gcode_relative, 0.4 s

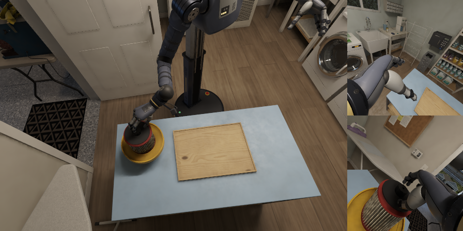R 263 -678 1080, 0 -50 -86, -2 -86 50, 51, tips 15 15 124, 24 81 125, 6 81 125, -10 40 66, -21 39 59. L 479 74 1380, 39 -65 -65, -88 -47 -5, 96, tips 15 12 123, 21 -106 124, 4 -106 125, -13 -107 122, -28 -104 102. Base. Camera 702 -729 1863, -43 25 -87, 60 80 -6

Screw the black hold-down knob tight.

T1 G91 G1 X12.1 Y-3.4 Z1.3 A0.0 B0.0 C0.0 S55.4
T1 M100 (thumb) -0.4 -1.0 0.6
